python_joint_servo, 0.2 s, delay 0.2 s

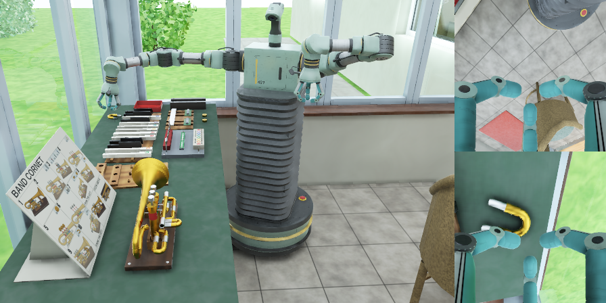R joints 98 89 -105 46 -117 88 -155, 277 -841 48, 8 -20 -98, -7 -98 19, 28, tips 0 -22 133, 19 10 133, -19 11 132. L joints 126 52 -101 131 -97 108 -128, 339 218 217, 0 0 -100, -98 -17 0, 26, tips 0 21 133, 18 -10 133, -18 -10 133. Torso joints 259. Base. Camera 1978 388 735, -86 -28 -43, -31 95 0
right.servo_j([1.718, 1.556, -1.834, 0.804, -2.034, 1.543, -2.704])
right.gripper.move(0.028)
right.move_thumb(0.000, -0.022, 0.133)
right.move_index(0.019, 0.010, 0.133)
right.move_middle(-0.019, 0.011, 0.132)
left.servo_j([2.195, 0.903, -1.768, 2.285, -1.689, 1.879, -2.227])
left.gripper.move(0.026)
left.move_thumb(0.000, 0.021, 0.133)
left.move_index(0.018, -0.010, 0.133)
left.move_middle(-0.018, -0.010, 0.133)
torso.move(0.259)
base.move(0.000, 0.000, 0.000)

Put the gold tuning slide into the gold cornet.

right.servo_j([1.609, 1.514, -1.884, 0.723, -1.842, 1.418, -2.705])
right.move_thumb(0.000, -0.021, 0.133)
right.move_index(0.019, 0.010, 0.132)
left.gripper.move(0.025)
left.move_index(0.018, -0.010, 0.132)
